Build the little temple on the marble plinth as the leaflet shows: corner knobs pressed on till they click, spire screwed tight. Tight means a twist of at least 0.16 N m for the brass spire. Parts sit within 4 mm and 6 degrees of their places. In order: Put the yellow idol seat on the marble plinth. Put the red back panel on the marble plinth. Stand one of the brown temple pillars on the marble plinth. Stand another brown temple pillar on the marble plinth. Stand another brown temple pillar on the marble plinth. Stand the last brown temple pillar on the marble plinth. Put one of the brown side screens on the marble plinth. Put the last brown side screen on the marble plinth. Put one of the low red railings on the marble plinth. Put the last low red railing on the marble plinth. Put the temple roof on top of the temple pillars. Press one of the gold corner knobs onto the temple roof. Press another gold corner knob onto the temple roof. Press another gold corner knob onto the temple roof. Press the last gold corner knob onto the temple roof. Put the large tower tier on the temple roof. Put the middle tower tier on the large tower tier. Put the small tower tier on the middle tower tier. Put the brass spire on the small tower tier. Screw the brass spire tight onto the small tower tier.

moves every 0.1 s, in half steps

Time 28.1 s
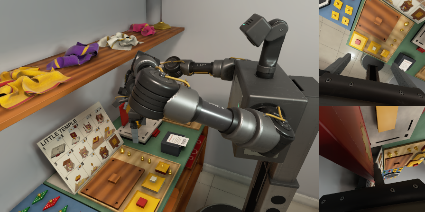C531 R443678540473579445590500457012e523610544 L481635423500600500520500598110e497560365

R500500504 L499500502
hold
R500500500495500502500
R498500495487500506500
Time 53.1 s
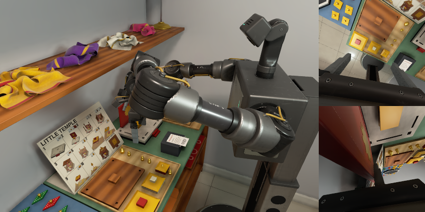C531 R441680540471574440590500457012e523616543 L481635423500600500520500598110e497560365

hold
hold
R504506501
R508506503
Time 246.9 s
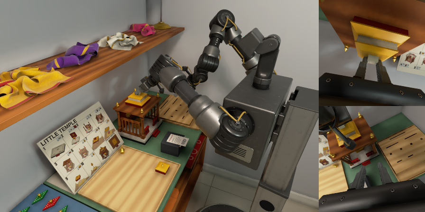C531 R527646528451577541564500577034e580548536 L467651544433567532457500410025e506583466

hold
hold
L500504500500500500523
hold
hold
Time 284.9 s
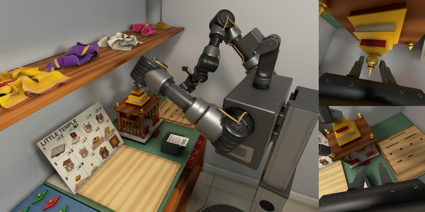C531 R527646528451577541564500577034e580548536 L466642545446557562425501434043e489577446

L499500497498458499500
L499500497499458502500
L499502497499460502500
L499502497498464499500
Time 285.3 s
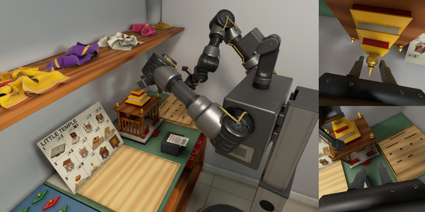C531 R527646528451577541564500577034e580548536 L466642544431557544447501415043e500579459

L499502497498474499500
hold
hold
hold
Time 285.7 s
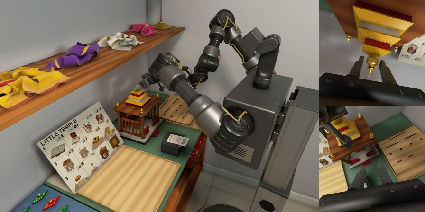C531 R527646528451577541564500577034e580548536 L466642544426558535457500410043e505581464

L500500500500500500482
hold
hold
hold
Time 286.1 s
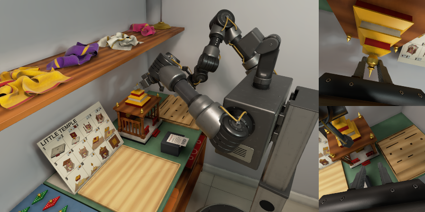C531 R527646528451577541564500577034e580548536 L466642544426558535457500410030e505581464

hold
L501500498500500500494
L500500500500506500500
L502502501500518500500
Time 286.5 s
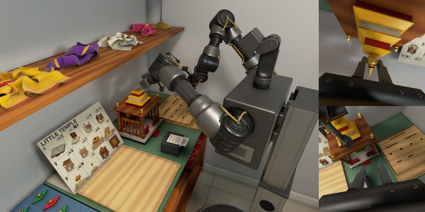C531 R527646528451577541564500577034e580548536 L466642544427558537455500411030e505581464

L502502501500528500500
L502502501500536500500e452480446
L502502501500540500500
L502502501500542500500
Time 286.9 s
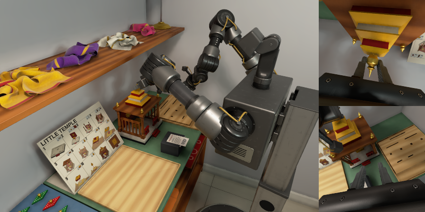C531 R527646528451577541564500577034e580547536 L466642545437557553436500423030e496577454

L502502501498542499500
L502502501498542499500
L504502501500542500500
L504502501500542500500
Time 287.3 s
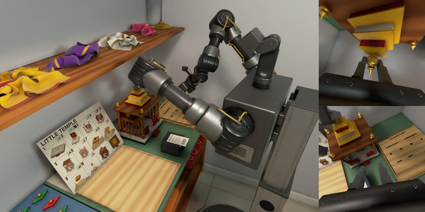C531 R527646528451577541564500577034e580548536 L467642545455557569416500445030e485578441

L502502501498542499500
L503502499498542499500
L504502500500542500500e475514463
L504502500500542500500
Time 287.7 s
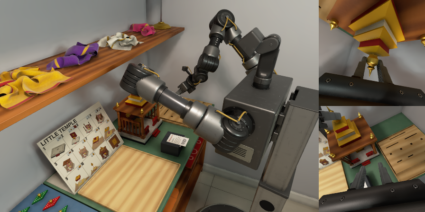C531 R527646528451577541564500577034e580548536 L467642546474558578405500468030e479581432

L503502499500542500500
L503502499500542500500
L503502499500542500500
L503502499500542500500
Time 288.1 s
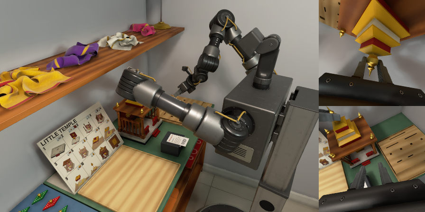C531 R527646528451577541564500577034e580548536 L468642546502558582400500502030e476585428

L503502499500540500500
L503502499500540500500
L503502499500540500500
L503502499500542500500
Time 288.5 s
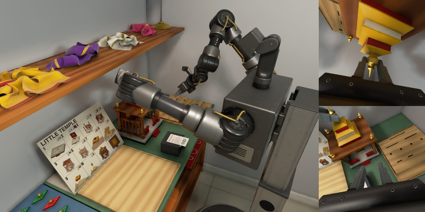C531 R527646528451577541564500577034e580548536 L469642545525557578405500530030e475589431

L503502499499542502500
L503502499499540502500
L503502499500538500500
L502502501500534500500
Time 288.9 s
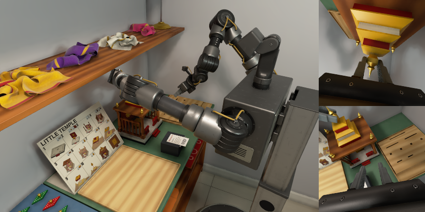C531 R527646528451577541564500577034e580548536 L469642545546558567418500557030e478595440

L502502501500524500500
L502502501
hold
hold
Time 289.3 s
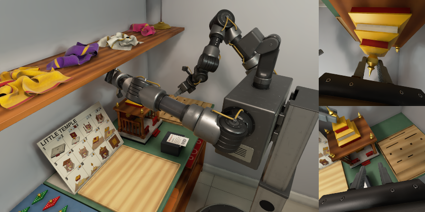C531 R527646528451577541564500577034e580548536 L470642545553558562424500565030e481599446

hold
hold
L500500500500500500514
L500500500500498500500
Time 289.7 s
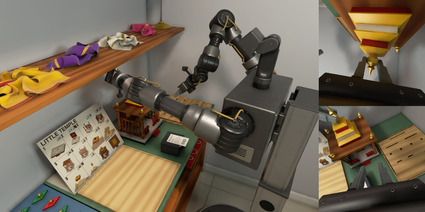C531 R527646528451577541564500577034e580548536 L470642545553558562424500565035e481599446

L499498502500488500500
L499498502500476500500
L497498501500466500500
L498498499499462502500
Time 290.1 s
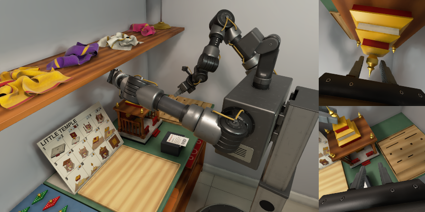C531 R527646528451577541564500577034e580548536 L469642545546558568417500556044e478595439

L498498499499460502500
L497498501500458500500
L496498500500460500500
L496500500500460500500
